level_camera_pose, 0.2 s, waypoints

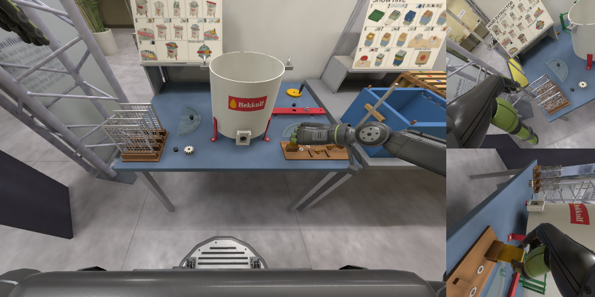R 291 425 407, 2 71 71, -100 1 2, 11, tips 15 28 124, 15 64 125, 6 44 66, -10 41 59, -21 40 53. L -362 85 295, 0 100 0, 0 0 -100, 96, tips 15 12 123, 21 -106 124, 4 -106 125, -13 -107 122, -28 -104 102. Base. Camera 1208, 0 77 64, 100 0 0
R573606352502571571400501502011t500500500i500500500m500500500r500500500l500500500 L410521324500600500500500400096t500500500i500500500m500500500r500500500l500500500 B500500500

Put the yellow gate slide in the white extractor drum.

R573603352502571571400501502000t502524492i504476491m500500498r500501498l500501499
